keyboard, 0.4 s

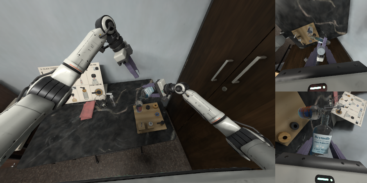R 68 506 465, -65 60 47, -46 -80 39, 70. L -8 325 437, 45 89 5, 2 -6 100, 33. Base. Head -4 48. Camera 1349, 0 74 67, 100 0 0

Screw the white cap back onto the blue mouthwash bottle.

R> x7 L> x5
